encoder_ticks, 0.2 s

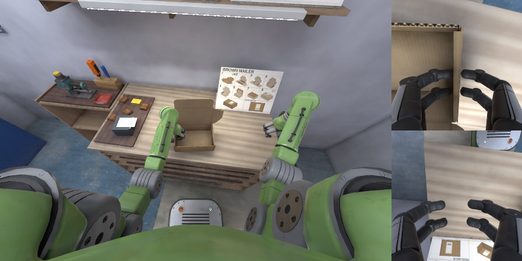R joints 31 -5 74 43 57 -142 -65, 470 -417 165, 4 0 -100, 0 100 0, 37, tips 18 -26 130, 18 26 130, -18 26 131, -18 -26 131. L joints -9 -8 53 56 38 -117 -40, 520 139 41, 10 0 -99, -3 100 -1, 13, tips 19 14 131, 18 -15 130, -18 -15 131, -18 15 131. Torso joints 737. Base. Head 0 57. Camera 88 14 775, 55 -1 -83, 0 -100 1
2397,1988,2886,2536,2694,435,1310,37,18,-26,130,18,26,130,-18,26,131,-18,-26,131,1944,1959,2647,2685,2483,712,1597,13,19,14,131,18,-15,130,-18,-15,131,-18,15,131,737,0,0,2048,2049,2696

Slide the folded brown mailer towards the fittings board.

2397,1988,2886,2536,2694,435,1309,37,18,-26,130,18,27,130,-18,26,131,-18,-25,130,1946,1960,2646,2685,2483,713,1595,7,19,12,131,18,-10,130,-18,-10,131,-18,10,131,737,0,0,2048,2049,2695
